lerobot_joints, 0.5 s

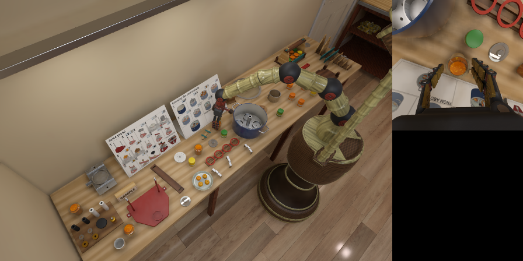R joints -31 41 24 69 0 46 9, 630 368 69, 1 0 -100, -39 92 0, 77. Torso joints 246. Base. Camera -10 1190 1435, 42 -40 -82, -69 -73 0
{"j1.pos": -31.5, "j2.pos": 40.5, "j3.pos": 24.3, "j4.pos": 68.5, "j5.pos": 0.0, "j6.pos": 45.8, "j7.pos": 8.8, "grip.pos": 59, "t1.pos": 246.4, "forward.pos": 0.0, "left.pos": 0.0, "turn_left.pos": 0.0}

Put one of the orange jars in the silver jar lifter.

{"j1.pos": -31.5, "j2.pos": 40.7, "j3.pos": 24.2, "j4.pos": 68.3, "j5.pos": -0.1, "j6.pos": 46.1, "j7.pos": 8.8, "grip.pos": 27, "t1.pos": 246.4, "forward.pos": 0.0, "left.pos": 0.0, "turn_left.pos": 0.0}
